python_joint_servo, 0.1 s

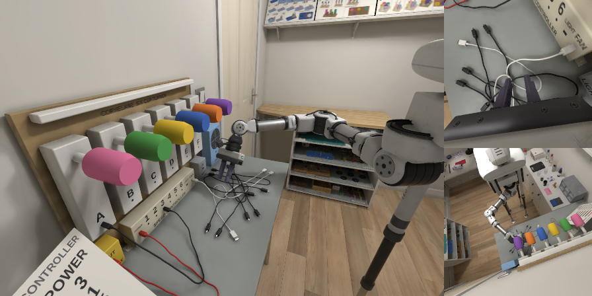R joints 65 90 -92 94 115 -67 -54, 785 -55 907, 13 52 -84, 97 -24 0, 26. Torso joints 631. Base. Camera 503 604 1391, 36 -83 -43, -92 -39 -2
arm.servo_j([1.137, 1.573, -1.613, 1.635, 2.015, -1.161, -0.935])
arm.gripper.move(0.026)
torso.move(0.631)
base.move(0.000, 0.000, 0.000)

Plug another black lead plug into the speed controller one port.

arm.servo_j([1.103, 1.572, -1.601, 1.581, 2.068, -1.319, -1.185])
torso.move(0.626)
